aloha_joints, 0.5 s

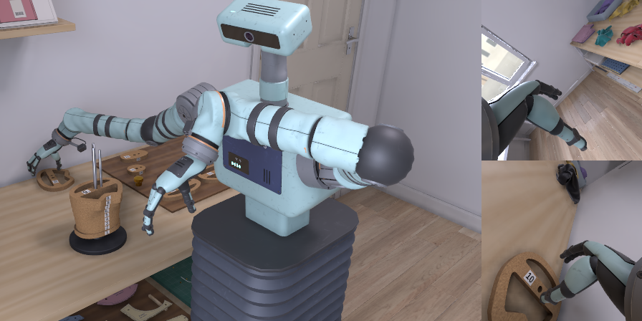R joints -12 52 51 55 84 -64 -41, 199 -810 815, -6 -27 -96, 97 -24 0, 71, tips 12 -2 104, 18 81 106, 3 81 105. L joints 116 69 -79 126 113 -99 115, 431 118 1155, 0 0 -100, -100 0 0, 81, tips 13 10 103, 18 -89 104, 3 -90 105. Torso joints 257. Base. Camera 969 772 1668, -67 -61 -42, -70 71 6
[2.033, 1.201, -1.375, 2.206, 1.969, -1.722, 2.013, 1.00, 0.013, 0.010, 0.103, 0.018, -0.089, 0.104, 0.003, -0.090, 0.105, -0.207, 0.904, 0.892, 0.968, 1.458, -1.121, -0.721, 0.88, 0.012, -0.002, 0.104, 0.018, 0.081, 0.106, 0.003, 0.081, 0.105, 0.257, 0.000, 0.000, 0.000]

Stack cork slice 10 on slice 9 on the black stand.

[2.033, 1.201, -1.375, 2.206, 1.969, -1.722, 2.013, 1.00, 0.013, 0.010, 0.103, 0.018, -0.089, 0.104, 0.003, -0.090, 0.105, -0.170, 0.861, 0.875, 0.903, 1.429, -1.042, -0.815, 0.81, 0.012, 0.001, 0.104, 0.018, 0.078, 0.106, 0.003, 0.077, 0.105, 0.257, 0.000, 0.000, 0.000]
